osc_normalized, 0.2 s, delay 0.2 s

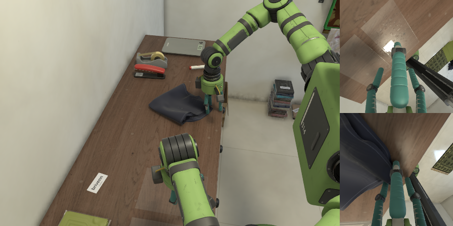R 361 -377 16, -12 -1 -99, -58 -81 7, 49. L 420 105 132, 0 -34 -94, -21 -92 33, 75. Camera 371 559 769, 13 -75 -65, -98 -18 1

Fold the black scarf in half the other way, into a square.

[0.013, 0.016, 0.006, -0.054, -0.001, 0.032, 0.28, 0.000, 0.000, 0.000, 0.000, 0.000, 0.000, -0.47]
